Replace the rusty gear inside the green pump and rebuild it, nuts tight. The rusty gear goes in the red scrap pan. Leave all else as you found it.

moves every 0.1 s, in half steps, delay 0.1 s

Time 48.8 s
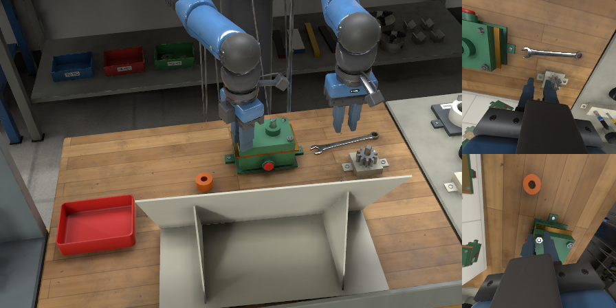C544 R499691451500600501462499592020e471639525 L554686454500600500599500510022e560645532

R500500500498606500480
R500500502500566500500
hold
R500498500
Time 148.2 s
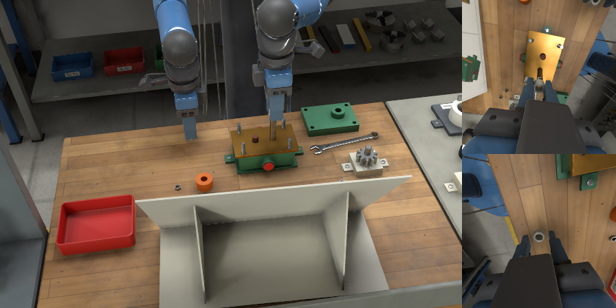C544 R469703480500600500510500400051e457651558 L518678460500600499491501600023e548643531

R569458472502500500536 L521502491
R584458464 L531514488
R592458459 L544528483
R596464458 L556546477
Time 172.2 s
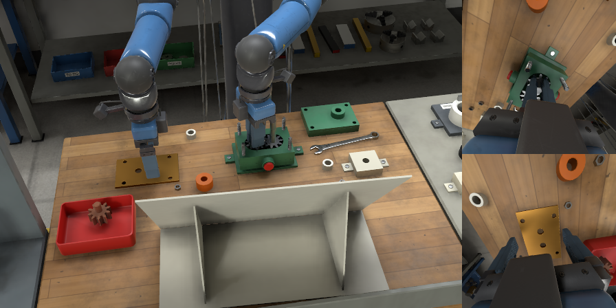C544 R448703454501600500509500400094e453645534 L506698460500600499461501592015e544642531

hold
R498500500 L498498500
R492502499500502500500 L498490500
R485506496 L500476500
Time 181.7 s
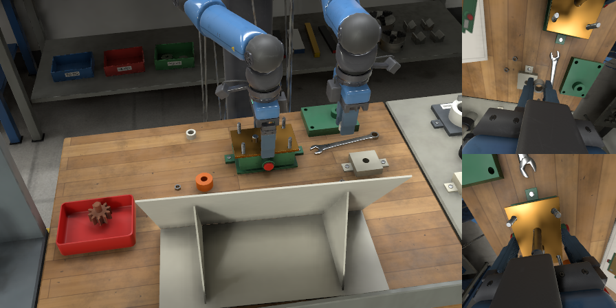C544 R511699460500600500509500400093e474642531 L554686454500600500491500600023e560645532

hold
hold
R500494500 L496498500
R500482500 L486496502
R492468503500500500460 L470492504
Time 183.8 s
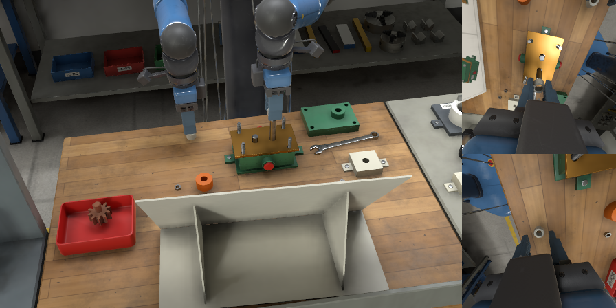C544 R468702480500600500509500400040e456651559 L516679461500600500491500600023e548643531

hold
hold
hold
R500510500 L500508500
R500522500 L500518500
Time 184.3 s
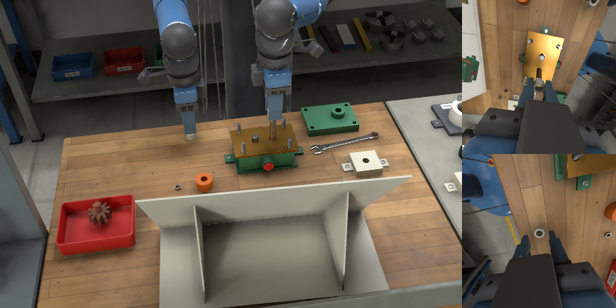C544 R468702481500600500509500400040e456651560 L516679461500600500491500600023e548643531

R500530500 L500526500
R500532500 L500532500
R500524500 L500534502
R500514500 L500534500
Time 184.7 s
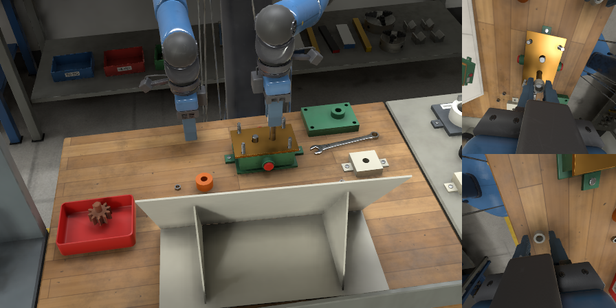C544 R468709481500600500509500400040e456651560 L516685461500600500491500600023e548644532

L500532500
L500532500
L500530500
L500528500
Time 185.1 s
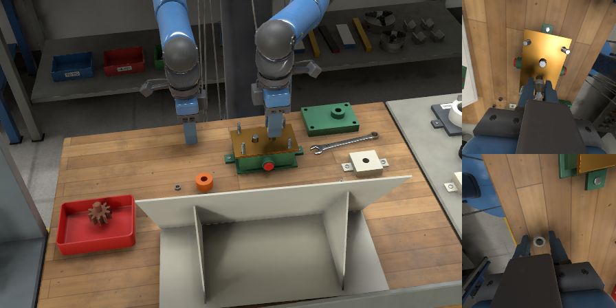C544 R468710481500600500509500400040e456651560 L516693461500600500491500600023e549644533

L500520500
L500510500
hold
hold
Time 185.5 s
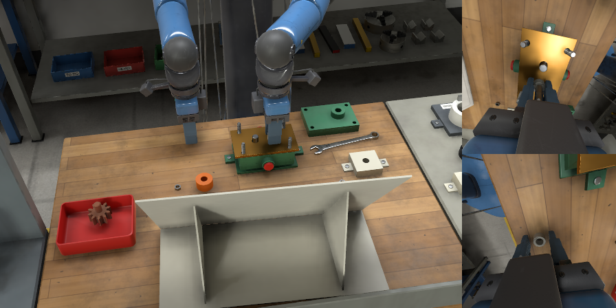C544 R468710481500600500509500400040e456651560 L516697461500600500491500600023e549644533

R500500500500500500460 L500500502
hold
hold
L500500500
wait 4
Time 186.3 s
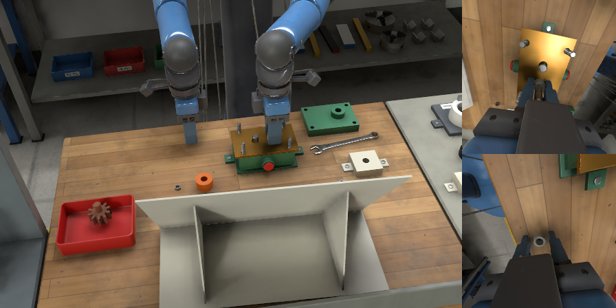C544 R468710481500600500509500400032e456651560 L516697461500600500491500600023e549644534

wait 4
L500500500500500500517
hold
hold
hold
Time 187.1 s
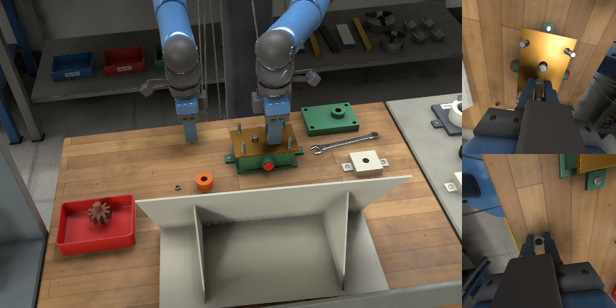C544 R468710481500600500509500400023e456651560 L516697461500600500491500600028e549644534

hold
hold
R500492502 L500494500
R500480502 L500482500
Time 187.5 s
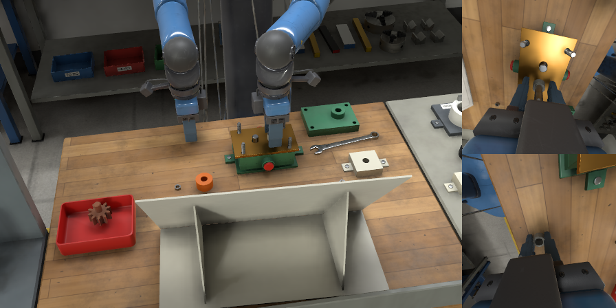C544 R468710480500600500509500400023e456651560 L516697461500600500491500600040e549644534

R508468497 L502470502500500500540
R521456489 L506458503500500500540
R542448479 L525462507500500500540
R564444466 L548478512500500500540
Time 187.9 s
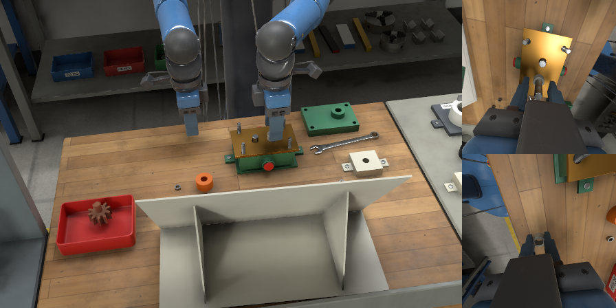C544 R470703480500600499509499400023e457651559 L517691461500600500491500600040e549644533

R578444459 L564494516500500500540
R583444456502500500500 L569502520500500500532
R583452456 L557506521
R582470458 L534504516
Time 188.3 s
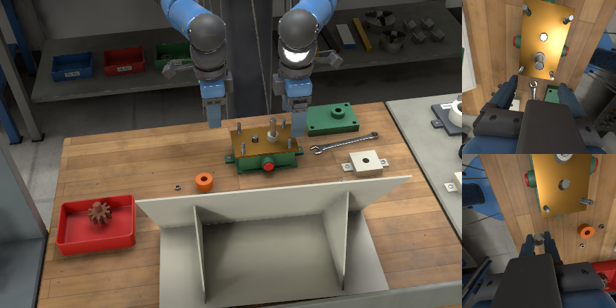C544 R486691471500600500509500400023e462648545 L529688464500600500491500600091e554647539

R570486465 L522504514
R549494474 L522506516
R532502482 L535510526
R523506487 L554516544
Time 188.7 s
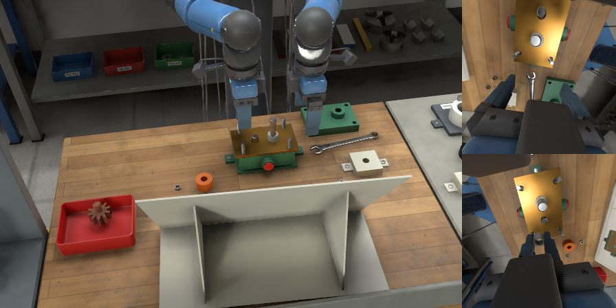C544 R501687462500600501509501400023e470643533 L537689468500600500491500600094e558649545

R519510492 L559518559
R519514494 L559520572
R513514494 L548522567
R506508497 L534524550
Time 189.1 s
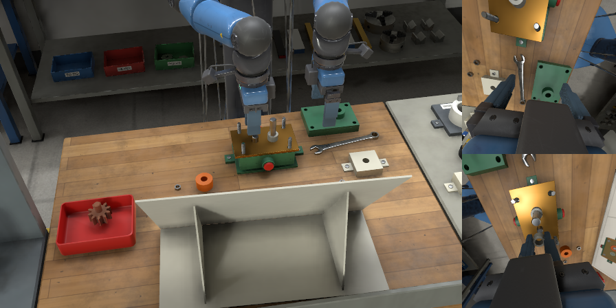C544 R506689460500600500509500400023e472642531 L550694481500600500491500600094e562651561

L518526530
L505526511
L502520502
hold
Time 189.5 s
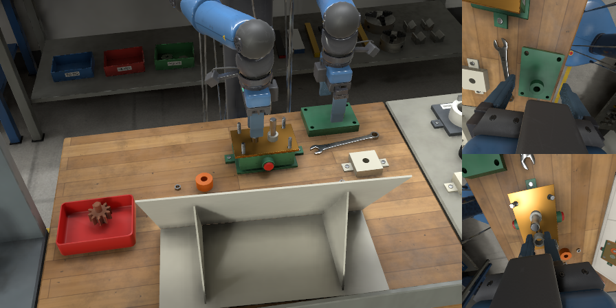C544 R506690460500600500509500400023e472642531 L554699487500600500491500600094e563651566

hold
hold
hold
L498500500
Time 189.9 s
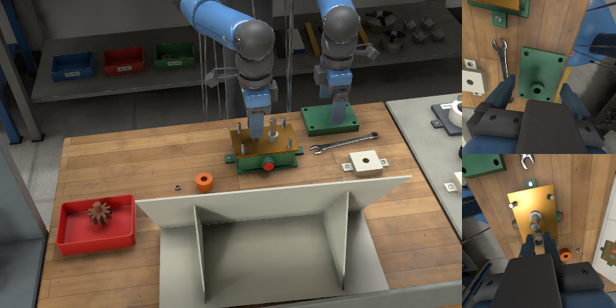C544 R506690460500600500509500400023e472642531 L554700487500600500491500600094e563651566

hold
L500500500
hold
hold
R498508500 L500512500
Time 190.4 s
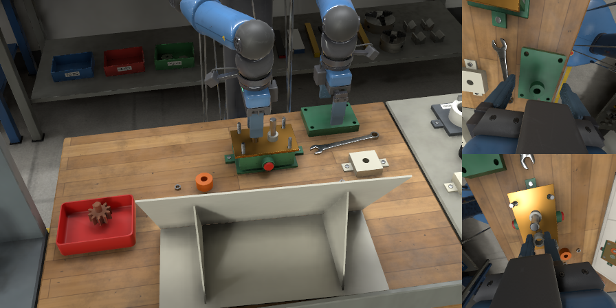C544 R506690460500600500509500400023e472642531 L554700487500600500491500600094e563651566

R498518498 L500524500
R498526500 L500534500
R500526500 L500536500
R500520500 L500528500
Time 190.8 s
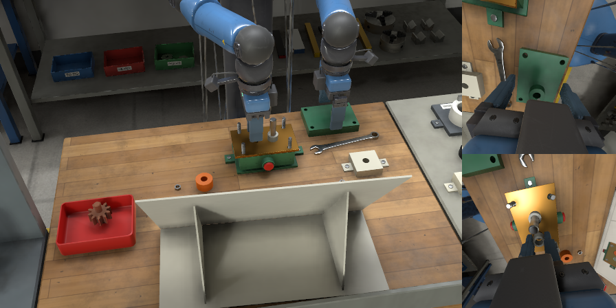C544 R506694460500600500509500400023e472642531 L554705487500600500491500600094e563651566

R500512500498500500500 L500516500
R500506500
hold
hold
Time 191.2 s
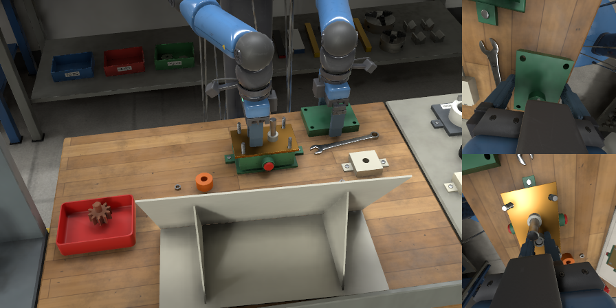C544 R506697460500600500509500400023e472642532 L554709487500600500491500600094e563651566

L500500500500500500460
L500500500500500500460
L500500500500500500460
hold
hold
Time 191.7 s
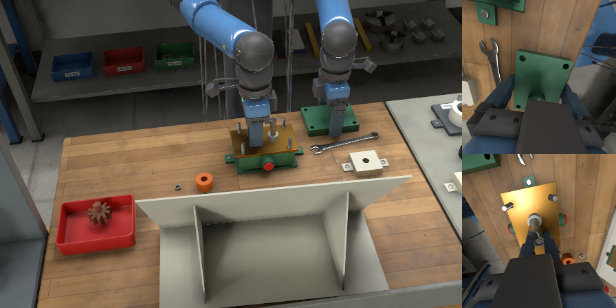C544 R506697460500600500509500400023e472642532 L554709487500600500491500600088e563651566

L500500500500500500490
L500500500500500500490
L500500500500500500490
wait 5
R500502500500500500517
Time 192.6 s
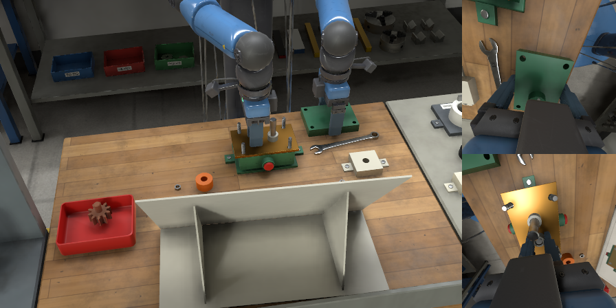C544 R506697460500600500509500400023e472642532 L554709487500600500491500600088e563651566

hold
hold
hold
hold
R500498500
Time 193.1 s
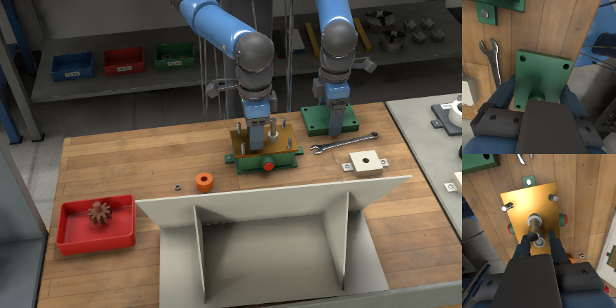C544 R506697460500600500509500400040e472642532 L554709487500600500491500600088e563651566

R500496500 L500498500
R500488500 L500488500
R500476500500502500482 L500474496
R496462498500504500500 L494462483
